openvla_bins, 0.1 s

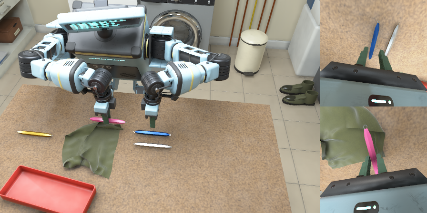R -222 52 1234, -1 71 71, 13 -70 70, 19. L -28 62 1227, 0 71 71, -11 70 -70, 32. Base. Camera 995, 1 -71 -70

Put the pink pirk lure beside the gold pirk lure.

124 128 129 128 128 128 18 125 130 126 128 133 132 74 128 128 128
